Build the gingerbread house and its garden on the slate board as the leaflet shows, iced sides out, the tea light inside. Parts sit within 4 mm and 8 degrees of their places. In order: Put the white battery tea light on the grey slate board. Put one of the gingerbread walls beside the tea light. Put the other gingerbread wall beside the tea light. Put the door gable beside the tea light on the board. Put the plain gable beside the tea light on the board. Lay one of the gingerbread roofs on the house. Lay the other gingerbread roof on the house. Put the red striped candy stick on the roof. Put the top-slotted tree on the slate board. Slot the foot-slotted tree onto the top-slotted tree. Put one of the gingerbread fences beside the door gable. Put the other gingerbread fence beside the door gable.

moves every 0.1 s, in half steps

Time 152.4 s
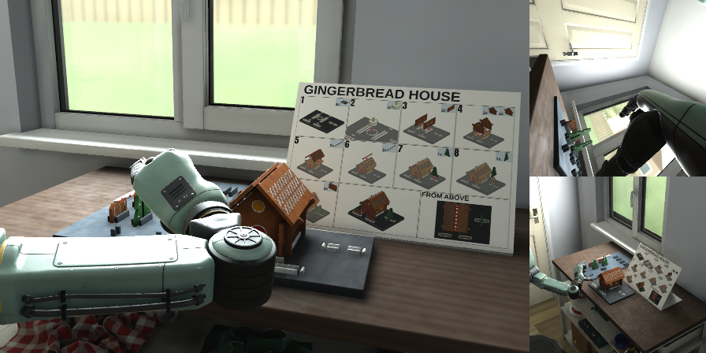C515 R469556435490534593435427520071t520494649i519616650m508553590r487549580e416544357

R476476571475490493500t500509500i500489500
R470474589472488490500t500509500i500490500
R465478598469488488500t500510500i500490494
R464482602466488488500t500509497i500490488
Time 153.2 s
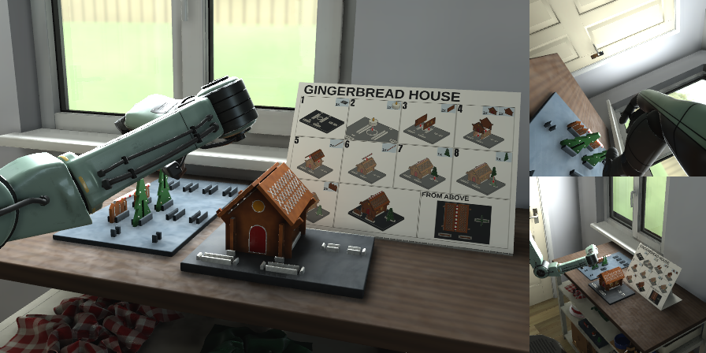C515 R454551475485575564418454535030t521521633i522588631m508553590r487549580e428540376

R457504604470488486500t501509496i501490500
R458510603470490486500t500510499i501493500
R457514601471490485500i500495500
R456520596471490485500t500505500i500496500
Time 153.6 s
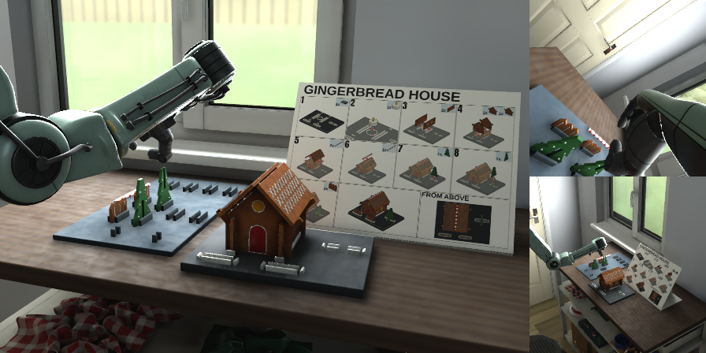C515 R444553497489590543411472536014t522532629i523577631m508552590r487549580e433531397

R461526587474490487500t500506500
R464530579479492488500t500498499i500497499r500500499
R470534566482492488500t500497500i500499500r500499500
R473538555485494490500t501500500
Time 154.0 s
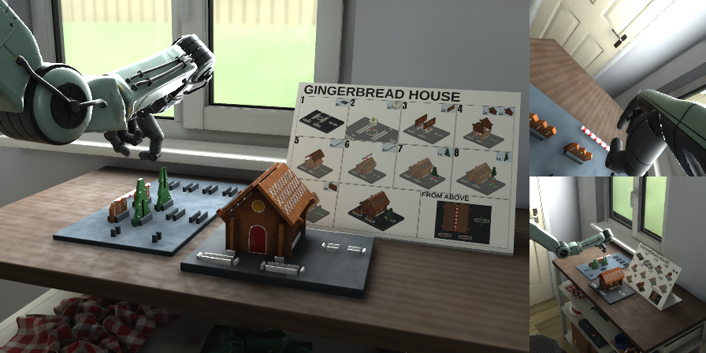C515 R436561514496597526407487533011t522533628i524574630m508552589r487548580e433518417

R478546544489496491500t500504500
R484552533492496494500t500505500
R491544521495498496500t500503498i501496498m500500499r500501499
R495530509t500499500i500500499m499500500r500501500
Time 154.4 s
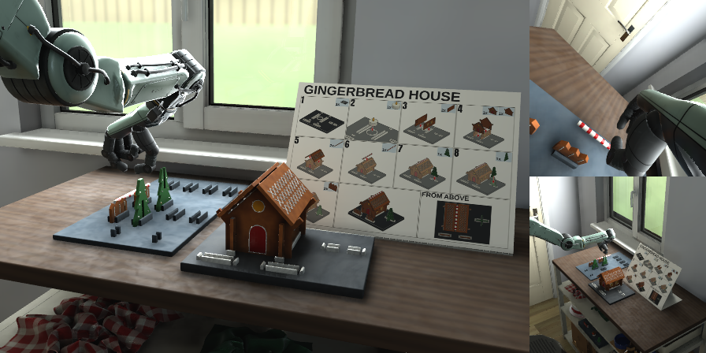C515 R432571522499598518405494531006t522538628i524574630m508552589r487548580e432508427

R499518502t500500501i500501500
R501506498500500500500m500500501
Rt500501500
R500500500
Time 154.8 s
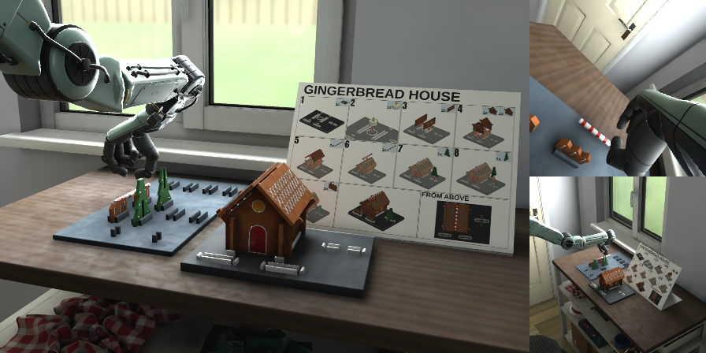C515 R432573522500598518405494531007t522537629i524574630m508552590r487549580e432508427

hold
R500504500
R503508500
R503516500500500497500
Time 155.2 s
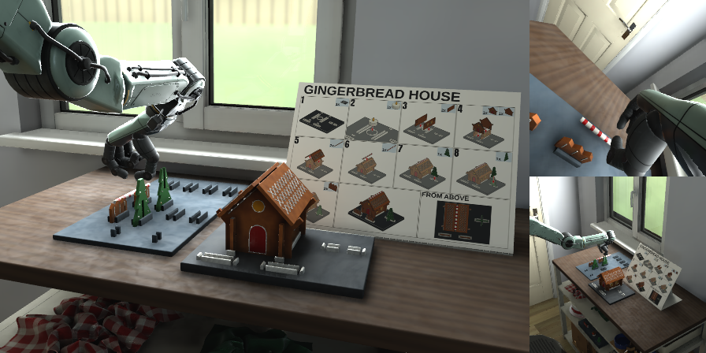C515 R433575522500598518405494531006t522538629i524574630m508552590r487549580e432507428

R503522500
R503526500
R503524500500498500500
R502522501
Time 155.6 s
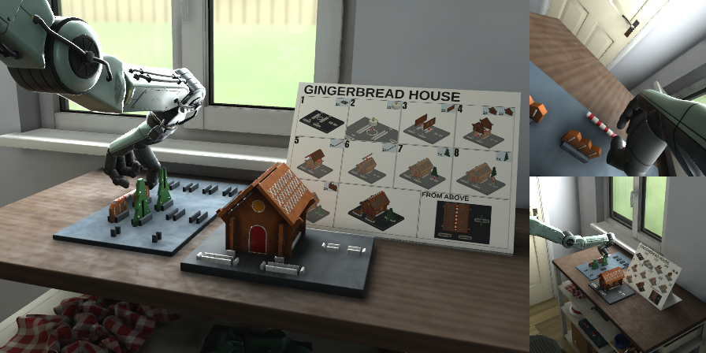C515 R433580522500598518405495530006t522538629i524574630m508552590r487549580e433505429

R500520500
R500514500
R500510500
hold
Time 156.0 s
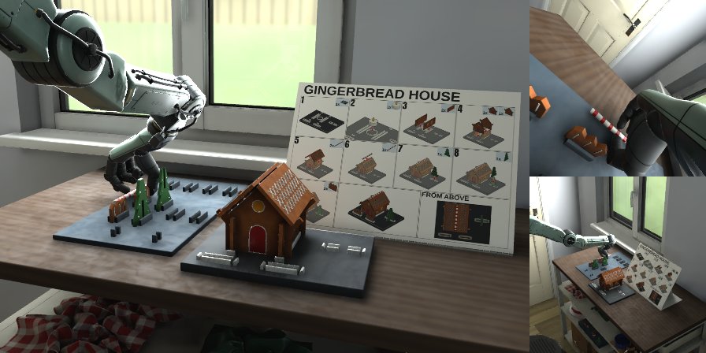C515 R433583522500598518405495530006t522538629i524574630m508552590r487549580e434503431

R500502500
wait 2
Rt500502500i500498500
Rt500504500i500495500
Rt500504500
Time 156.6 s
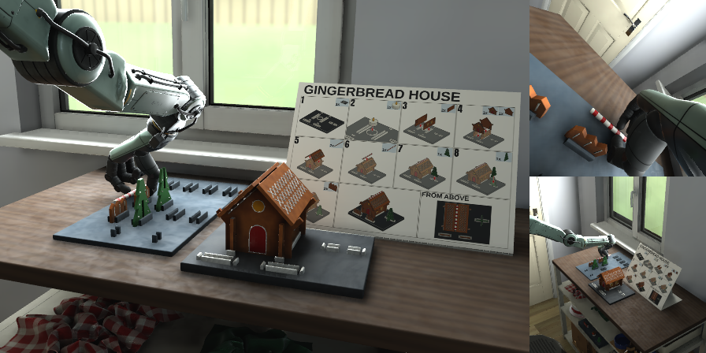C515 R433583522500598518405495530002t522541628i524571630m508552590r487549580e434503431

Rt500503500i501495500
Rt500503500i501495500
Rt500503500
Rt500499500i499500500
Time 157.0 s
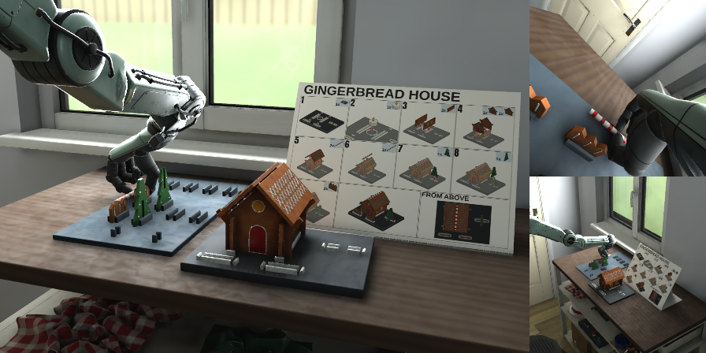C515 R433583522500598518405495530000t522543629i525567631m508552590r487549580e434503431

Rt500501499i500498499m500500499r500500499
Rt501505497i501495497m500500496r500500496
Rt501508496i501493496
Rm500500496r500500496
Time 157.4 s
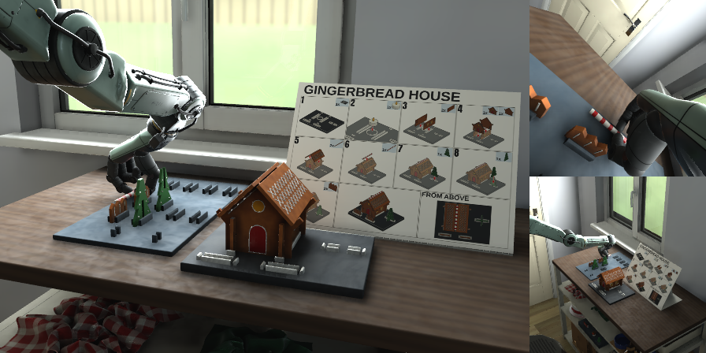C515 R433584522500598518405495530000t522543628i525567630m508552586r487549576e434503431

Ri502493497m500500496r500500497
Ri501494497m500500496r500500497
Rt500504498i500496498m500500496r500500497
Rt500503499i500497499m500500496r500501497
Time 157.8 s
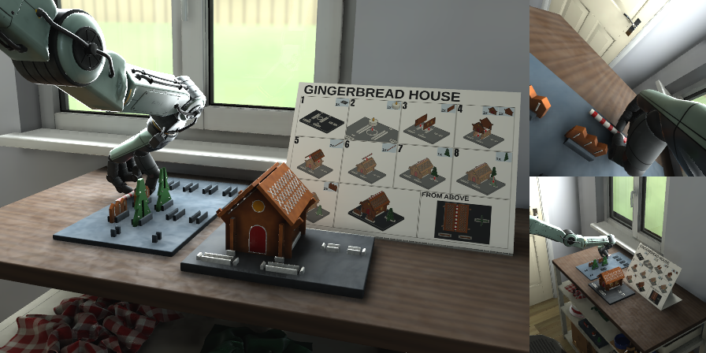C515 R433583522500598518405495530000t522543628i525567630m508553581r487549573e434503431

R500498500m500500496r500501497
R500492500m500501497
R501482498500502500500m500501499r500501498
R504470495500506500500
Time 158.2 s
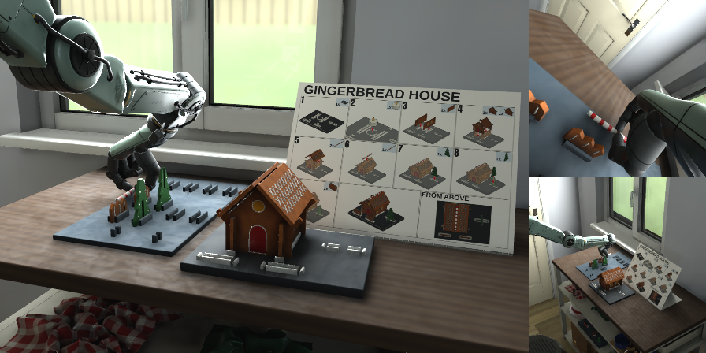C515 R434581522501598518405495532000t522543628i525567631m508553577r487551569e433505430

R505460491500508500500t501504499i501496498
R507458485500512500500i501495498
R510460478498516499500t501505498i501494497m500500499r500501499
R512462476498518499500t501506498
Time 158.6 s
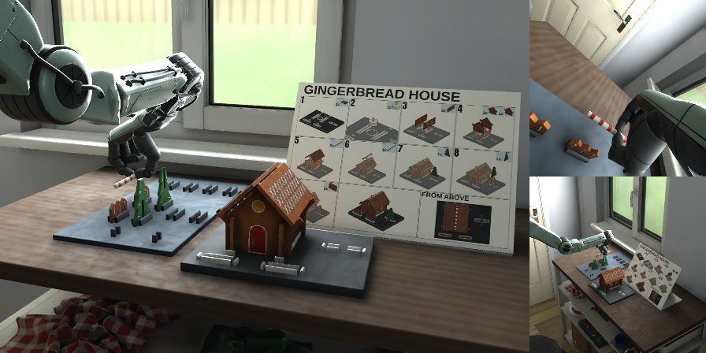C515 R436571518503598517409496541000t522544629i525566631m508554577r487551568e431514422

R514462473498522499500t501507497i501493496
R518462465498528499500t501508496i501492495m500500499
R518464458498532499500
R521466455498534499500
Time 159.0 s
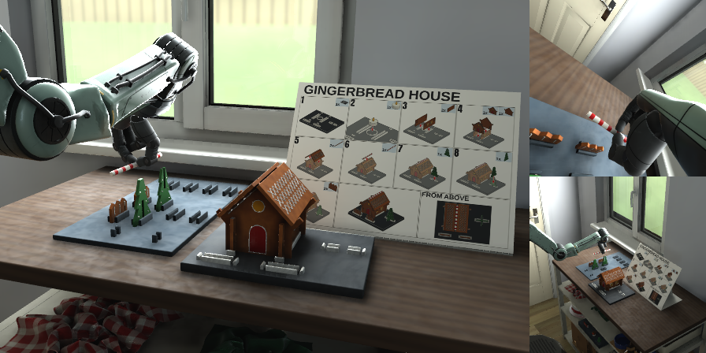C515 R440563510508598516420497560000t522544629i525566631m508554576r487552568e429524411

R521466455498536499500
R521470455498536499500
R521476452497536500500
R521480452497536500500
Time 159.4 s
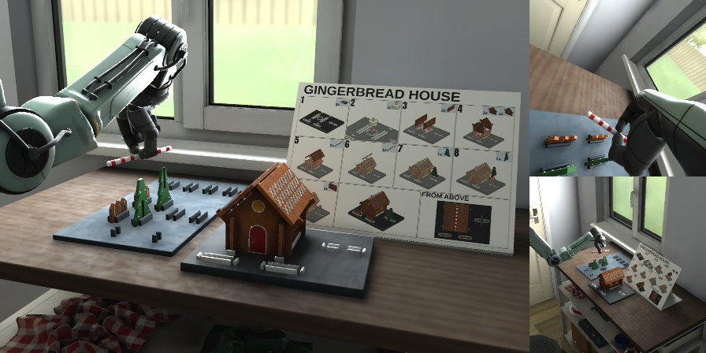C515 R445556499512599512440497580000t522544629i525566631m508554576r487552568e426531400

R518482453497536500500
R518486453497536500500
R516488451496536499500
R516492451494536501500
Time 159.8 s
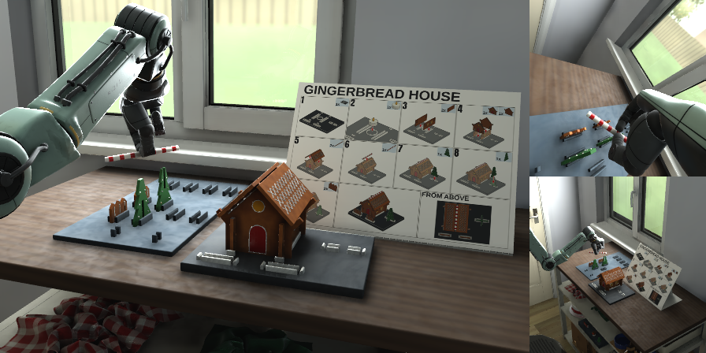C515 R448553489514599507462499592000t522544629i525566631m508554576r487552568e422536391

R516494451496536502500
R516498449496536502500
R514500447494534501500
R511502448494534501500
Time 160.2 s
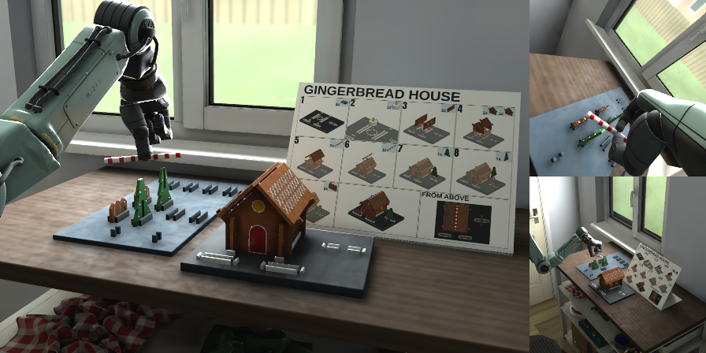C515 R452553476514599500492501600000t522544629i525566631m508554576r487552568e418540383

R510506449496536502500
R511510448496536502500
R511510448493536502500
R510512446493536502500
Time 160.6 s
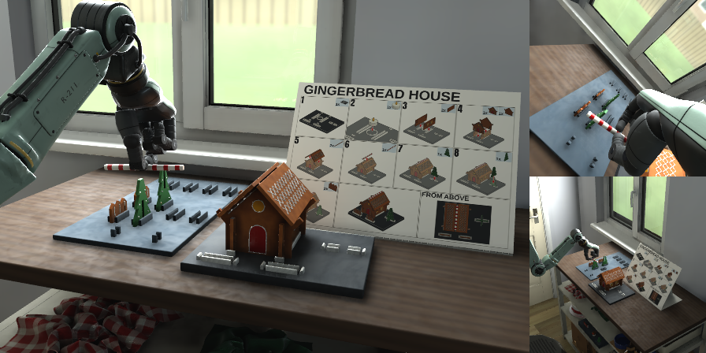C515 R454554464510599493520504598000t522544628i525566631m508554576r487552568e414542374

R510516446493534502500
R508520445492534501500
R508522442492536501500
R508524442493536502500
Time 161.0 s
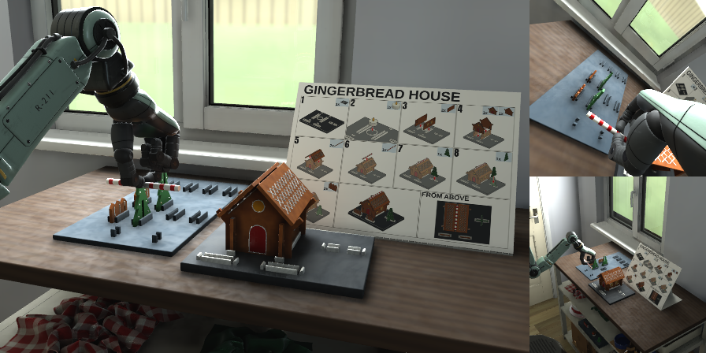C515 R456559451506599486546510588000t522544628i525566631m508554576r487552568e410544366

R508526442493534502500
R507528441492534501500
R507530441492534501500
R505532440492534501500
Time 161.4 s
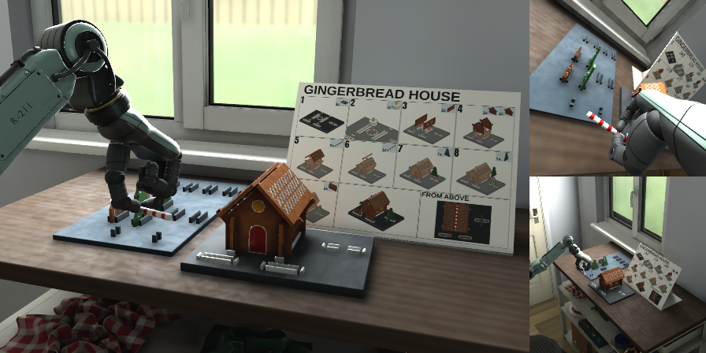C515 R458565437500598481568515572000t522544628i525566631m508554576r487552568e405545358

R505534440490536500500
R505536440490534500500
R503534446492530501500
R501524460494522501500t501506498i502493496
